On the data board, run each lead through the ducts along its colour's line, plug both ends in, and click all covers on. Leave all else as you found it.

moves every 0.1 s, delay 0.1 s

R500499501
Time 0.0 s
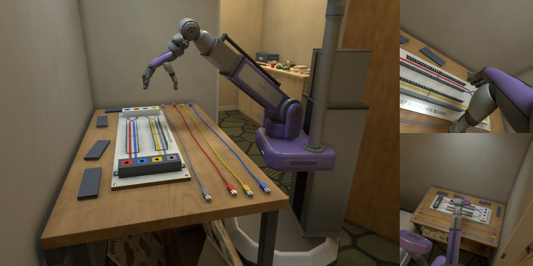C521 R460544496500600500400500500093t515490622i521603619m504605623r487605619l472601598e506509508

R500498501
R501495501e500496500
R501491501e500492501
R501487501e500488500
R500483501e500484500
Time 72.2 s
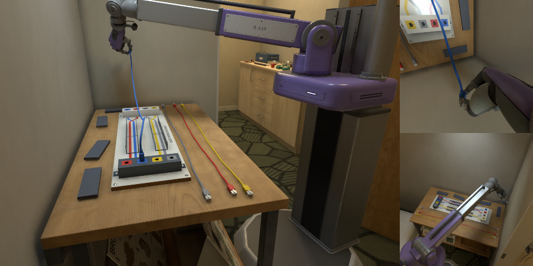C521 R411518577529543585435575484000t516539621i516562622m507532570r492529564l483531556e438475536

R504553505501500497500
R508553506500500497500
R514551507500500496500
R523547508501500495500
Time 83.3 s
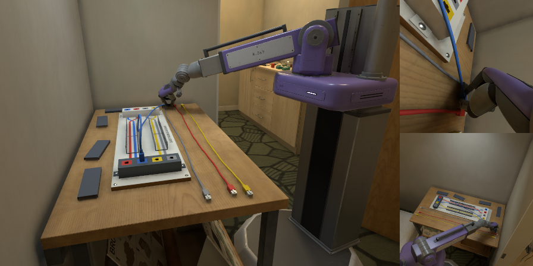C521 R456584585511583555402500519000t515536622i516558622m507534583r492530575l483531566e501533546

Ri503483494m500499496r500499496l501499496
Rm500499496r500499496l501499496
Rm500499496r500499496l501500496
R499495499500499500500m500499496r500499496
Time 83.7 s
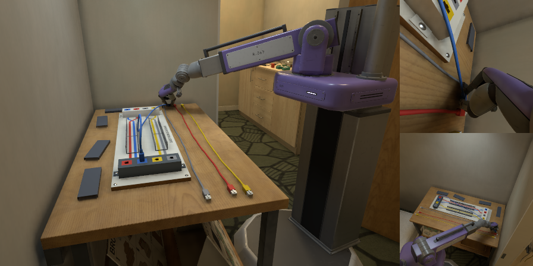C521 R456584585511583555402500519000t515536622i516559622m507533579r492529571l483530561e501533546

R496488499500498500500m500499496r500499496
R493476498501497500500m500499496r500500496l500500498
R489464497502495500500
R486455495503494500500m500500497r500500497
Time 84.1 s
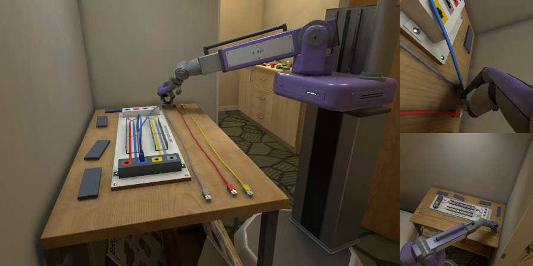C521 R454579585509583555401500516000t515537622i517559622m507532574r492528567l484531558e500529546

R484449495503493501500
R484447495503492501500
R484447495503492500500m500501498r500501498
R484448495503492500500
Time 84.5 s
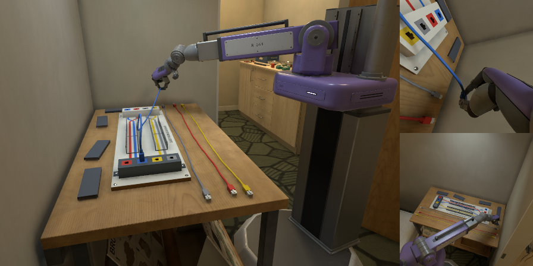C521 R448559583503581559400499507000t515537622i517559622m507532571r492528565l483530557e497514546

R483448496503492500500
R484447496503493501500
R484447496503493501500
R484448495503492500500
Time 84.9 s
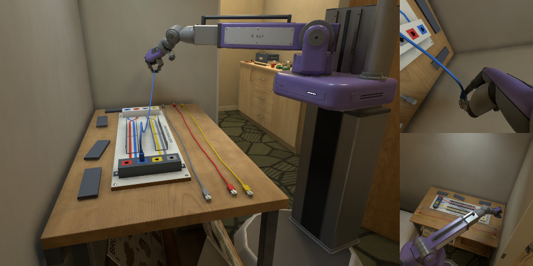C521 R441537581497578562400499495000t515537622i517559622m507532570r492529564l483530556e493497545

R483447495503492500500
R482448495503493500500
R481449495503493501500
R475452493502493501500
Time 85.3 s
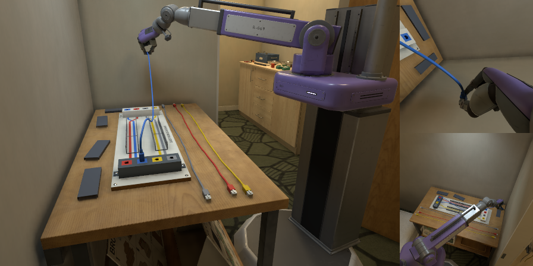C521 R433515579490576565401500485000t515537622i517559622m507532570r492529564l483530556e488479546

R468458492501494500500
R460466491500496500500
R454477489498498500500
R450486486497499500500
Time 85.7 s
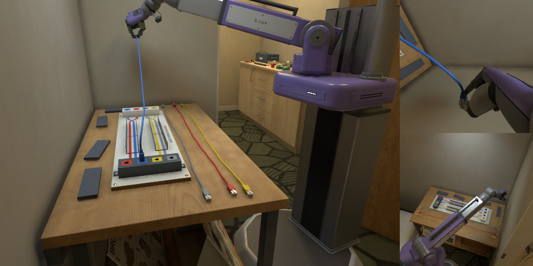C521 R420498576485575565403500477000t515537622i517559622m507532570r492529564l483530556e477465545

R451495486496499499500t505520492
R461508485493499499500
R479525485491500498500
R495537485489500498500
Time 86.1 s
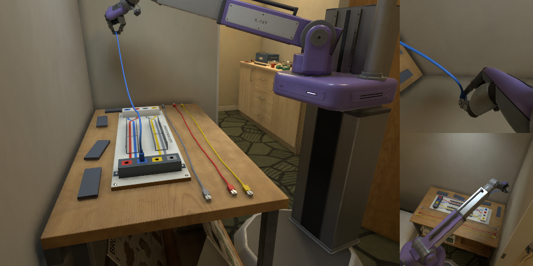C521 R400496570485579560403501475000t516537622i516559622m507532570r492529564l483530556e457460544

R504542486489500498500
R507541486487500497500
R508541486485500496500
R508539487483500496500
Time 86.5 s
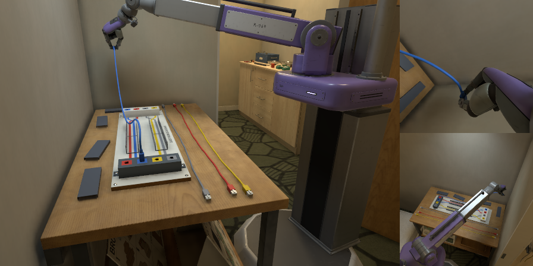C521 R400513564489588547403500476000t516537622i516559622m507532570r492529564l483530556e455472544

R507535488482500496500
R507532488482500496500
R508530488481500496500t503519492
R509529489481500495500
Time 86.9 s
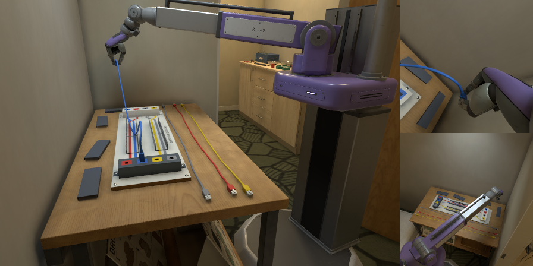C521 R403529558494597524403500476000t516537622i516559622m507532570r492529564l483530556e455482549

R509526490481500495500
R509524490481500495500
R510522490481500495500
R510522491481500495500
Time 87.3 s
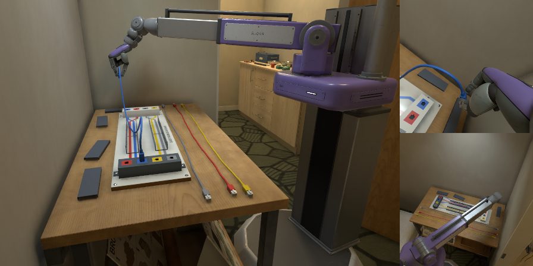C521 R406541552501600497403500476000t516537622i516559622m507532570r492529564l483530556e455492556

R510521492481500496500
R509523491482500496500
R509524490482500495500
R508527490482500494500
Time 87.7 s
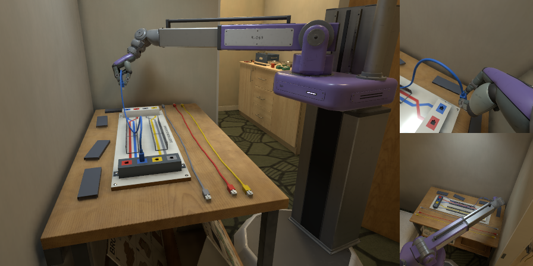C521 R410550547507595471403500476000t516537622i516559622m507532570r492529564l483530556e456503563

R507529490482499494500
R506529490483499494500
R505526491485500494500
R504520492488500496500
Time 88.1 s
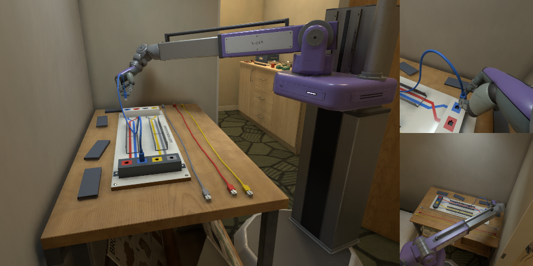C521 R413562542516584448403502474000t516537622i516559622m507532570r492529564l483530556e454518568

R502512495492500498500
R502506497496500499500t502519492
R501502499499500499500
hold
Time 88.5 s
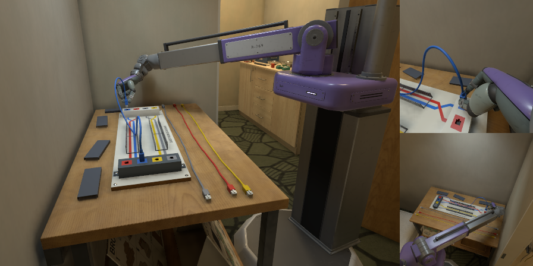C521 R414568540519576438403503474000t516537622i516559622m507532570r492529564l483530556e454527571

hold
hold
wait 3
R502499499501501501500
R503500499501502502500
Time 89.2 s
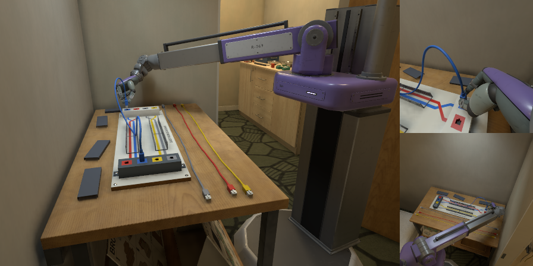C521 R414568540519576438403504474000t515537622i516559622m507532570r492529564l483530556e453527571

R503501499501502502500
R502501500501502502500
R501501500
R501502499
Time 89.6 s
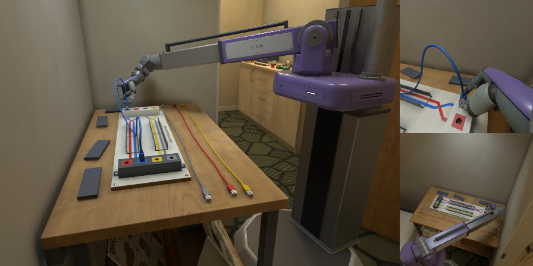C521 R415569540516577438403501477000t515537622i516559622m507532570r492529564l483530556e456528569

R500504499
R500504500
hold
R501500500
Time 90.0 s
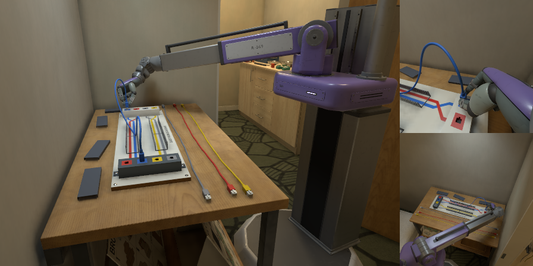C521 R415570539515577438403501477000t515537622i516559622m507532570r492529564l483530556e456529569

hold
hold
hold
R501503500t504526486i505474489
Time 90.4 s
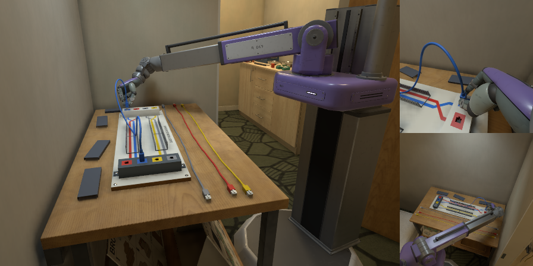C521 R415570540515577438403501477000t515537622i517559622m507532570r492529564l483530556e456529569

R501506500t504528485i505472488
R500508500
R500509500
R501510500
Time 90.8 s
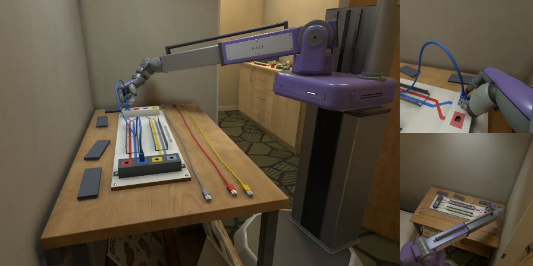C521 R415572540515577438403501477000t516537622i516559622m507532570r492529564l483530556e456531570

R501511499
R500511499
R500510499
R501509500
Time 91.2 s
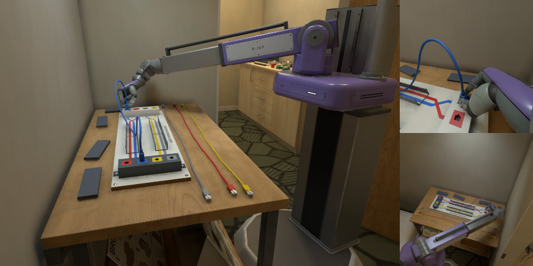C521 R415574540515577438403500477000t517537622i517559622m507532570r492529564l483530556e456533570

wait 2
R501505499t500515494i502485495
R501501499t499500500i500499500r500500499
R500499499t500499500i500501500r500500501
R500499499r499500500
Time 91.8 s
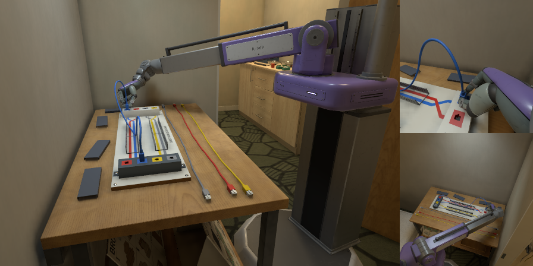C521 R415574540515577438403501477000t517537622i516560622m507532570r492529564l483530556e456532570

R501499499t500500499r500500499
Rt500500499i500501500r500500499
Rt500496500i499504501
R501498500
R500492503502500501500m500500501r500500501l500500501
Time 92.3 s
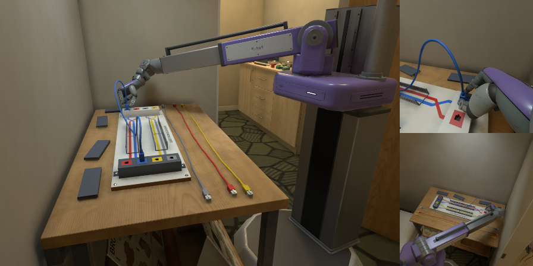C521 R415573540515577438403501477000t517534621i516562622m507532570r492529565l483530557e456532569

R500485506505500502500t499497500i500501500m500500503r500500504l500500506
R504478510508500503500m500502511r499502509l500499507
R510475513511499503500m500501507l499501509
R523478518515499504500t499500500m500503511r499501506l500501505
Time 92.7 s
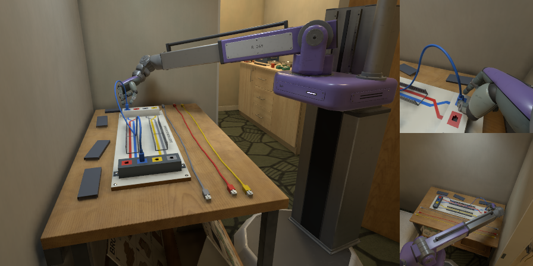C521 R415568542513581443403500477003t517531622i516565623m507533573r492529569l483530561e457526569

R534482522517499505500m499502507r500501503l500501504
R541485524518500505500m499502507r500501503
R542486524518500504500m500501504r500501503l500501502
R541487524519499504500l500501502
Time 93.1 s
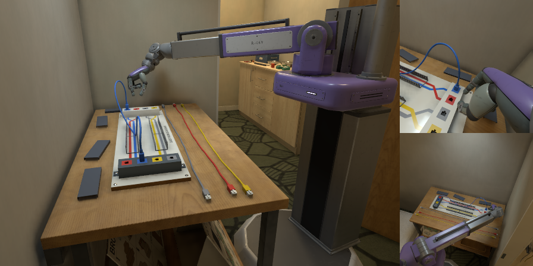C521 R427561552508593463403499477005t516530622i516565623m506535584r492531576l482531567e471514569

R540487523519499504500l500502504
R537490522519499504500l500501503
R533494520519500504500
R527498518519500504500
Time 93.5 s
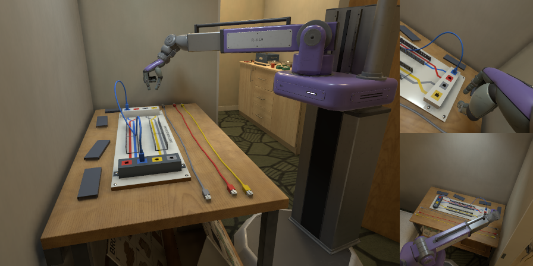C521 R443557562502599489403499476005t516530622i516565623m507536586r492531578l482532570e490506566

R523501515519500504500
R518505514519500504500
R515508512519500504500
R513509511519500504500
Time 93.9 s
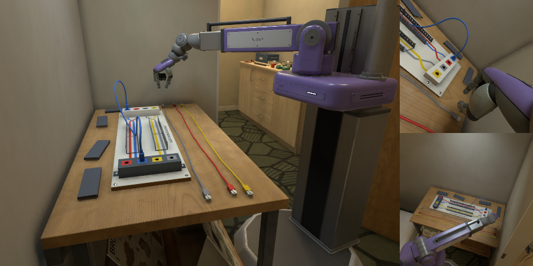C521 R452557570496599516403500476005t516530622i516565623m507536586r492531578l482532570e502506560

R513509511519500504500
R513510512519501505500
R512510512519501505500
R512510511519500504500
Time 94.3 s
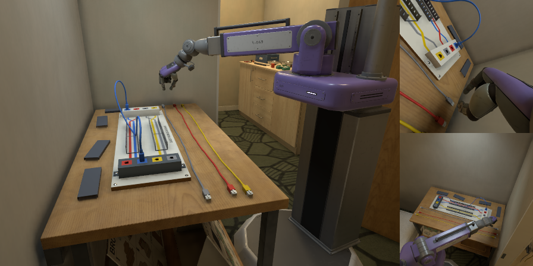C521 R457561576490590541403500476005t516530622i516565623m507536586r492531578l482532570e510511553

R511510512519500504500
R508513515519501505500
R505517517518501504500
R506524514514500503500
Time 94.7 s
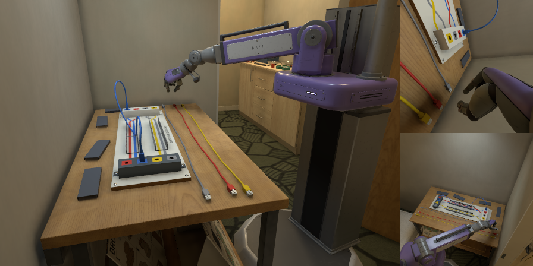C521 R461565583485575564403500477005t516530622i516565623m507536586r492531578l482532570e517520548

R508528510508500502500
R506523507
R502514504
R500506502
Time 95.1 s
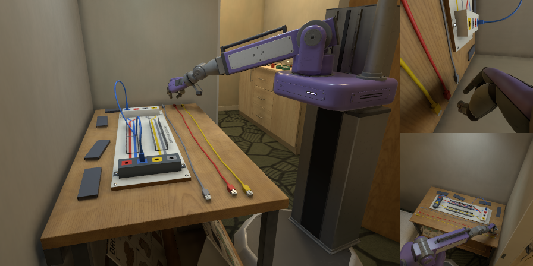C521 R463575588482565574403500477005t516530622i516565623m507536586r492531578l482532570e520532548

R500502501
hold
hold
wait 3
R500505500500499500500
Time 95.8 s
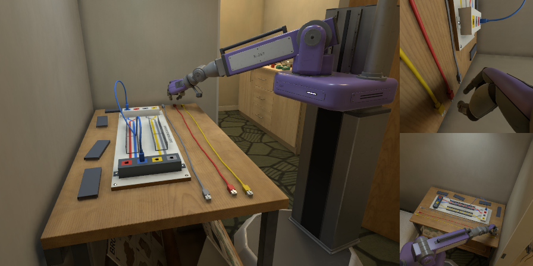C521 R463576589483565574403500477005t516530622i516565623m507536586r492531578l482532570e519533549

R500512500
R500515500500499500500
R501515500
R501513500
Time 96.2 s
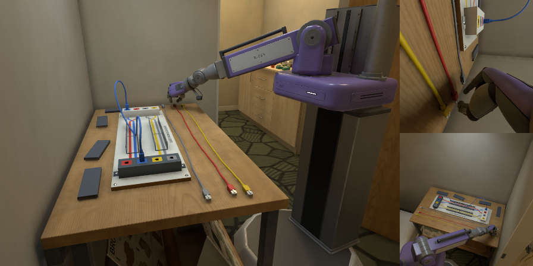C521 R463580589482565573403500476005t516530622i516565623m507536586r492531578l482532570e519536549

R500509500
R500505499
hold
hold
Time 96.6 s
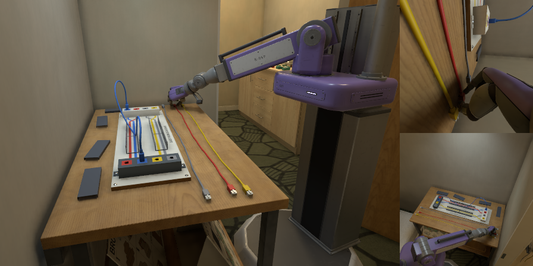C521 R463585589482565573403500476005t516530622i516565623m507536586r492531578l482532570e519540550

hold
Rt499502500i499501500
Rt499504500i499499500
Ri500499500
Rt500504500
Rt500504501i500497500
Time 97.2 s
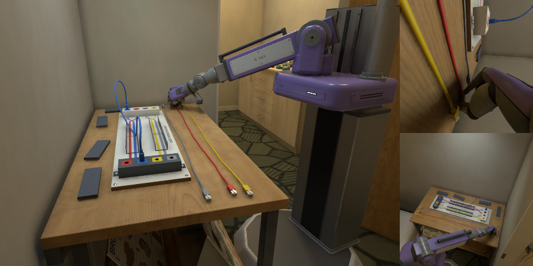C521 R463585589482565573403500476001t515534622i515564623m507536586r492531578l482532570e519540550

Rt500503500i500496499
Rt500503500i501495499
Rt500502499i500498500
Rt501508497i501493499m500500498r500499497l500500499
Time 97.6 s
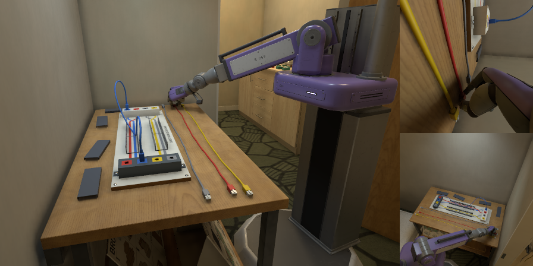C521 R463585589482565573403500476000t515536622i516562622m507536586r492531578l482532570e519540550

Rt502514494i502487497m500498496r500499496l501499496
Rt502514494i503485496m500498496
Rt502515494i503485496m500498496r500499496l502499496
Ri502485496m500498496r500499496l502500496
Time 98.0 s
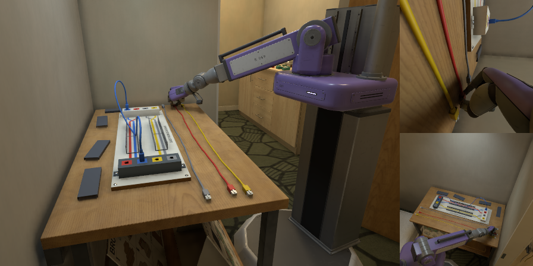C521 R463585589482565573403500476000t515537621i517561622m507534583r492530575l483531566e519540550

R500500500m500498496r500499496l501500496
Rm500499496r500499496l501499496
Rm500499496r500499496l500499496
Rm500499496r500499496
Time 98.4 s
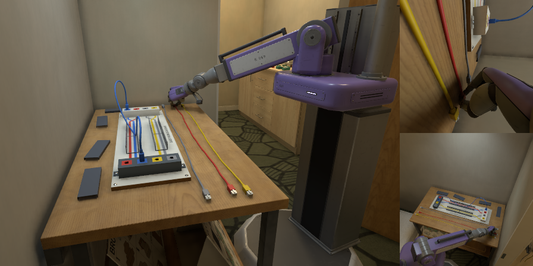C521 R463585589482565573403500476000t515537622i516560622m507533579r492529571l484531561e519540550

R500498500500500497500m500499496r500499496l500500498
R500496500501500494500m500499496r500499496l500501498
R500494500503500490500
R500492500504500487500m500500497r500500497l500501499
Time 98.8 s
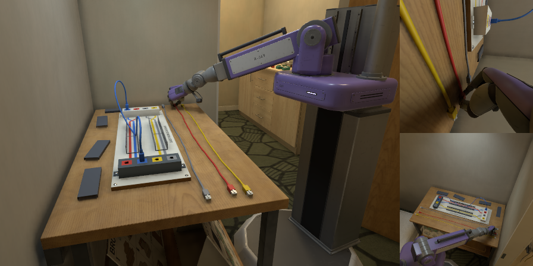C521 R464584589485566574403506476000t515537622i516560622m507532574r492528567l483531558e518538550

R499492501504500484500
R499493500504500483500
R499495500504500483500m500501498r500501498
R499496500504500483500
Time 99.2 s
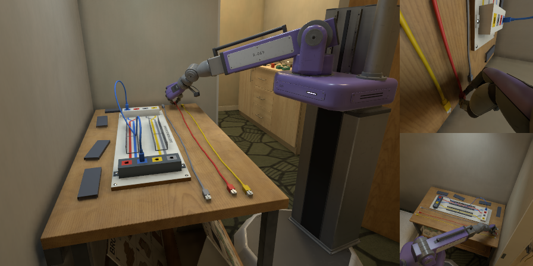C521 R464581589500563578407529476000t515537622i516560622m507532572r492528566l483531557e511532548

R499498500504500482500
R499498500505500482500
R499498500505500482500
R500498500505501482500
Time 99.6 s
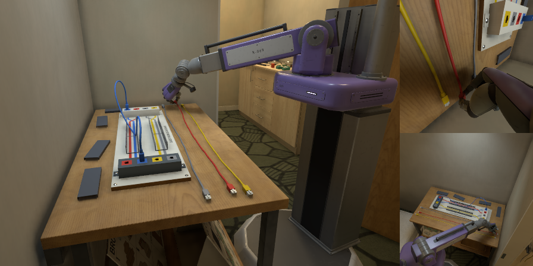C521 R464580589514556582418553479000t515537622i516560622m507533570r492529565l483531557e501529547

R500498500504501482500
R499498500504500482500
R499499500504500482500
R499499499505500482500
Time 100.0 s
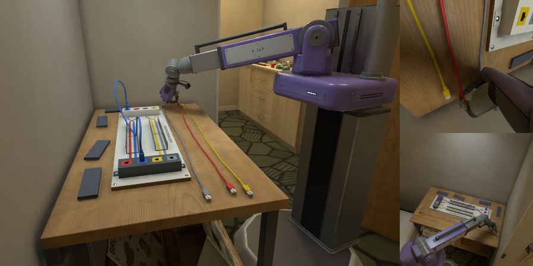C521 R464579590528545585434573483000t515537622i516560622m507533570r492529565l483531557e490529545

R500499500505500482500
R500500500504500482500
R500500500504500482500
R500499500504501483500
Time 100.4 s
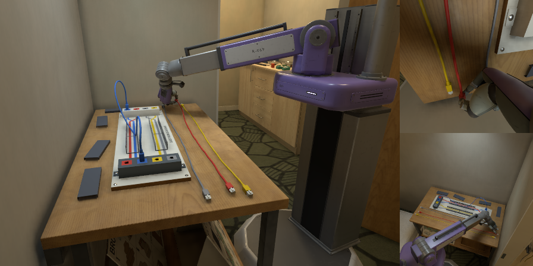C521 R464579590537531587455588488000t515537622i516560622m507533570r492529565l483531557e480531544

R500499500504501485500
R500499500504500488500
R500499500502500492500
R501499500501500495500
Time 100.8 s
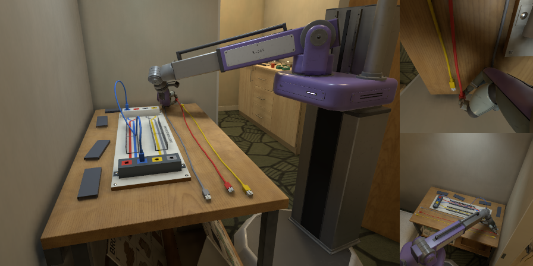C521 R464578590542518589473596493000t515537622i516560622m507533570r492529565l483531557e471535542

R501500500
hold
hold
hold
